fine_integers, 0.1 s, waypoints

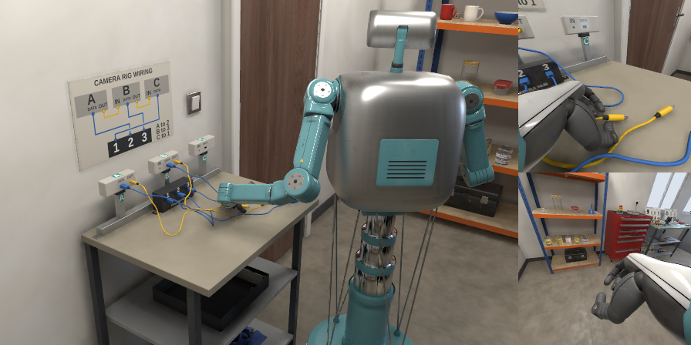R 430 -369 213, 55 15 -82, 26 -97 0, 10, tips 18 30 107, 17 65 108, 7 44 74. L 164 495 -2, 36 -48 -80, -83 -56 -4, 12, tips 17 -28 107, 18 -66 108, 6 -43 74. Base. Camera -1486 537 860, 92 -6 -39, -6 -100 2
42978,-36943,21311,-28978,-3826,-9061,965,1770,2963,10662,1745,6464,10818,660,4390,7365,16379,49462,-155,24223,-13102,8296,1190,1736,-2771,10655,1756,-6596,10792,649,-4327,7400,0,0,0

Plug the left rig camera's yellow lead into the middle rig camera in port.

43070,-36991,21313,-29008,-3675,-9071,951,1744,2925,10641,1731,6445,10816,657,4411,7326,15615,50108,-155,24194,-13148,8292,1190,1724,-2876,10645,1757,-6602,10788,650,-4331,7414,35,-15,-5
